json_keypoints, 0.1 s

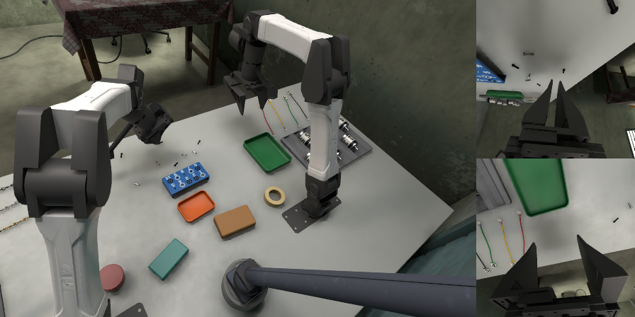R 399 -296 914, -7 2 -100, 6 100 2, 75. L 462 7 847, 12 -57 -81, 99 5 11, 12. Camera -51 176 1440, 44 -46 -77, -56 -81 16
{"right": {"points": [407.0, -298.5, 1033.7, 396.2, -343.0, 913.1, 402.0, -248.2, 915.0]}, "left": {"points": [448.2, 75.4, 944.8, 478.0, 7.8, 848.9, 446.3, 6.1, 845.5]}}

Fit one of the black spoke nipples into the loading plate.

{"left": {"points": [455.6, 62.5, 933.3, 491.4, -4.0, 838.7, 460.1, -10.2, 836.6]}}
